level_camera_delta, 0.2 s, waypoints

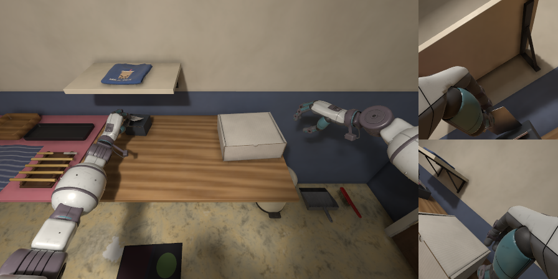R 403 505 642, -29 87 41, -49 -50 72, 41, tips 21 27 153, 30 89 155, 6 89 155. L -423 590 784, 7 45 89, -5 89 -44, 0, tips 21 -51 152, 29 -66 154, 5 -65 154. Base. Head 0 43. Camera 1504, 0 68 73, 100 0 0

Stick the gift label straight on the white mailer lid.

R500500500500500500501t500500500i500500499m500500500 L503486499500500500501t501495499i500505498m500502499 E499500
